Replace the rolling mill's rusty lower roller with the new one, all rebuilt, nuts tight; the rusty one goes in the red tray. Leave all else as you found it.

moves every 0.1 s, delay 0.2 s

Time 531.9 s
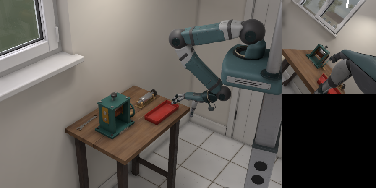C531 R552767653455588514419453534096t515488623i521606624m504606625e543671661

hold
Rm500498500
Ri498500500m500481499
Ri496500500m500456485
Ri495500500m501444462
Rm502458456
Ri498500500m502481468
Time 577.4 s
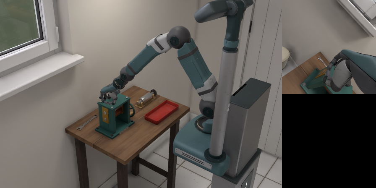C531 R453762652500600501412500547001t518535606i518558608m506545563e537649611

R493549489
R497552496
R499554498
R500554499
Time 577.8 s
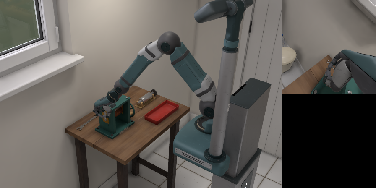C531 R446777643501600500408501540001t518535606i518558608m506545563e526657612

R500552500
R501550500
R501542500
R501533500
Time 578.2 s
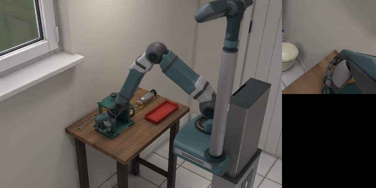C531 R446801642501600500408501540001t518535606i518558608m506545563e513671617

R500522500
R500514500
R500507500
hold
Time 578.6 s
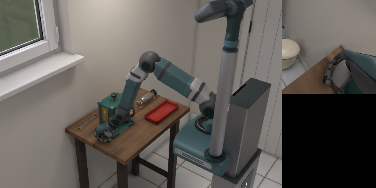C531 R446816642500600500408500540001t518535606i518558608m506545563e507683620

hold
Rt501503499i501497499
Rt500501500i500499500
Rt500498501i500502500
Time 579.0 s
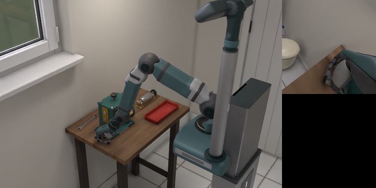C531 R446817642500600500408500540001t518534606i518557608m506545563e506684620

Rt499496500i499504500
Rt500494500i499507500m500499503
Rt500494500i499508500m500499506
Rt500497500i499507500
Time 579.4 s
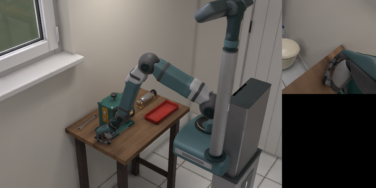C531 R446818642500600500408500540004t518532606i518559607m506545563e506684620

Rt500498500i499505500m500500506
Rt500500501m500500507
Rt500503499i500497499m500500504
Rt500508498i501492498m500500499
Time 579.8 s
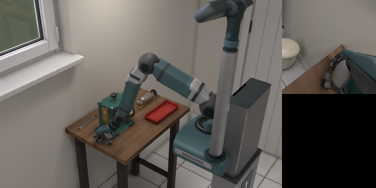C531 R446818642500600500408500540013t517527606i517566607m506544569e506684620

Rt501512495i502487495
Rt501510496i502490496m500500497
R500494500t500496501i499505503m500500502
R500483500t500494502i499506503
